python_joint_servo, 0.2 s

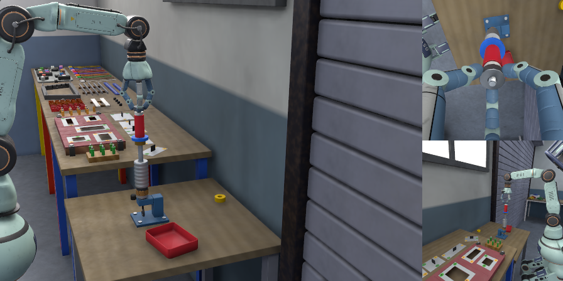R joints 13 -2 90 3 81 40, 397 -81 409, 0 0 -100, 61 -80 0, 28, tips 0 -22 146, 19 11 146, -19 10 146. Torso joints 166. Base. Camera -319 -1431 753, 57 77 -29, 80 -60 0
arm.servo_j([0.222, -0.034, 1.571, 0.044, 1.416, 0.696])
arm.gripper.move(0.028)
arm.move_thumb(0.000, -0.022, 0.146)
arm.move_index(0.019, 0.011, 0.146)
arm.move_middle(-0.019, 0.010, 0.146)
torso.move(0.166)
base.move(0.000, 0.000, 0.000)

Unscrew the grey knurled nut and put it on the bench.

arm.servo_j([0.222, -0.036, 1.571, 0.045, 1.418, 0.215])
arm.gripper.move(0.014)
arm.move_thumb(0.000, -0.012, 0.141)
arm.move_index(0.005, 0.002, 0.139)
arm.move_middle(-0.004, 0.003, 0.139)
